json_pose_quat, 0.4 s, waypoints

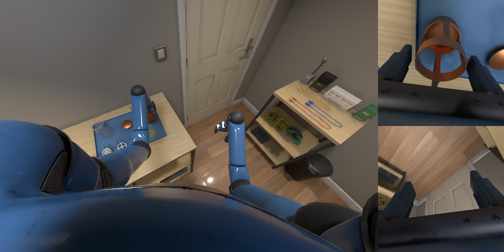R 517 -138 972, 20 4 -98, -9 100 2, 94. L 575 394 978, 14 11 -99, -61 79 0, 94. Base. Camera 97 12 1686, 51 9 -86, 18 -98 0
{"right": {"position": [0.517, -0.138, 0.972], "rotation": [0.102, -0.042, 0.994, 0.015], "gripper": 0.094}, "left": {"position": [0.575, 0.394, 0.978], "rotation": [0.082, -0.322, 0.943, 0.028], "gripper": 0.094}, "base": [0.000, 0.000, 0.000]}

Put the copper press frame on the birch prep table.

{"left": {"position": [0.574, 0.394, 0.978], "gripper": 0.065}}
